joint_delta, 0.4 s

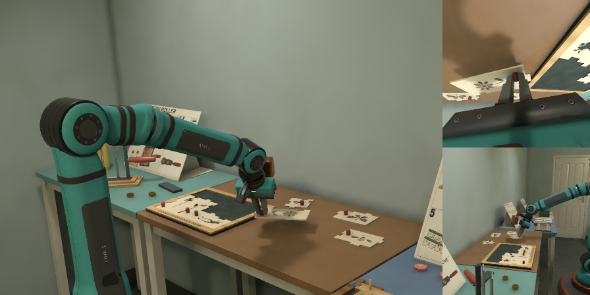R joints -17 -8 123 18 42 -39, 592 211 846, 33 32 -89, -70 71 -1, 12. Camera -192 -1254 1466, 40 88 -24, 90 -43 -7

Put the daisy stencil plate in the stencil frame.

R485518483580567280488
